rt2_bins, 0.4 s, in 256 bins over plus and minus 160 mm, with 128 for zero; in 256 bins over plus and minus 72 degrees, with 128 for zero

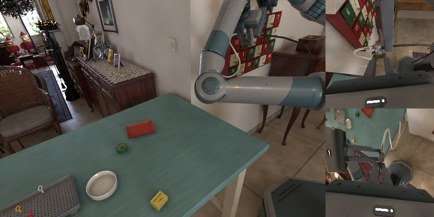R 483 203 428, -22 43 -87, 32 -81 -48, 11. L 502 241 396, 24 -63 -74, -92 -39 3, 24. Camera -71 964 580, 78 -35 -51, -46 -88 -9

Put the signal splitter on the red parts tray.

0 128 128 127 129 128 128 238 128 128 128 128 128 128 253
